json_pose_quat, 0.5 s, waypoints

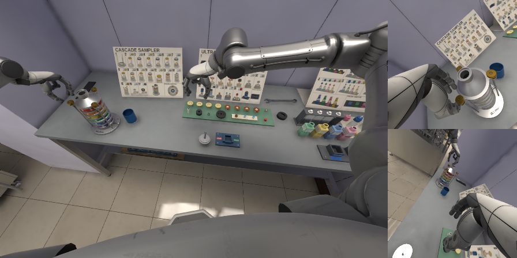R 600 -100 1072, 0 0 -100, 51 86 0, 57, tips 13 14 134, 25 88 136, 7 88 135, -11 44 71. L 722 485 1036, 0 0 -100, -92 38 0, 33, tips 15 -26 133, 26 -76 136, 7 -74 134, -11 -44 65. Base. Camera 129 -11 1482, 58 -9 -81, -16 -99 0
{"right": {"position": [0.600, -0.100, 1.072], "rotation": [0.001, 0.262, 0.965, 0.000], "gripper": 0.057, "thumb": [0.013, 0.014, 0.134], "index": [0.025, 0.088, 0.136], "middle": [0.007, 0.088, 0.135], "ring": [-0.011, 0.044, 0.071]}, "left": {"position": [0.722, 0.485, 1.036], "rotation": [0.001, 0.556, -0.831, 0.000], "gripper": 0.033, "thumb": [0.015, -0.026, 0.133], "index": [0.026, -0.076, 0.136], "middle": [0.007, -0.074, 0.134], "ring": [-0.011, -0.044, 0.065]}, "base": [0.000, 0.000, 0.000]}

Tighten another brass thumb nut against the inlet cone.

{"right": {"thumb": [0.012, 0.014, 0.134], "middle": [0.007, 0.087, 0.135]}, "left": {"position": [0.707, 0.438, 1.101], "rotation": [0.001, 0.657, -0.754, 0.000], "gripper": 0.036, "thumb": [0.014, -0.025, 0.134], "index": [0.025, -0.076, 0.136], "middle": [0.006, -0.077, 0.135], "ring": [-0.011, -0.044, 0.071]}, "base": [0.000, 0.000, 0.001]}
